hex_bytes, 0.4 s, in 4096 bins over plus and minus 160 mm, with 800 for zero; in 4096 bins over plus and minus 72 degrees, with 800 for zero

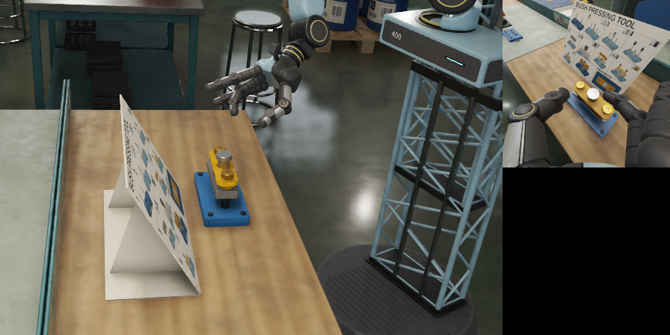R 62 693 1503, -49 54 -68, -81 0 58, 60, tips 0 -43 176, 30 123 158, 0 41 178, -30 124 157. Camera 928, 4 49 87, 100 -9 0

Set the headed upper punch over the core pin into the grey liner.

8047F97F58008008009A980080080080080C7EF800800800800800800
